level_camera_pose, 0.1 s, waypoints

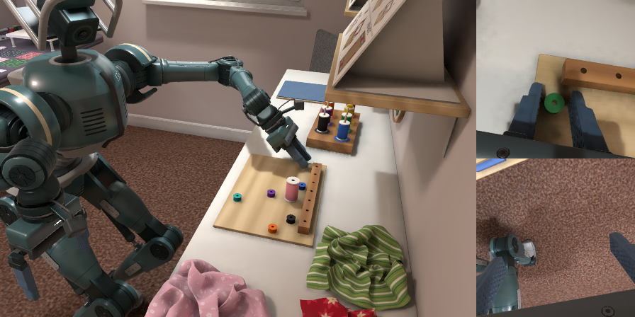R -296 511 491, 0 100 0, -37 0 -93, 110. L 198 544 934, 66 71 -25, -35 0 -94, 29. Base. Camera 571, 1 50 86, 100 -3 0
R426628373500600500463500407110 L549636483566571475465500406029 B500500500

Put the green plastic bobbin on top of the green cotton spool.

L549636483566571475465500406016
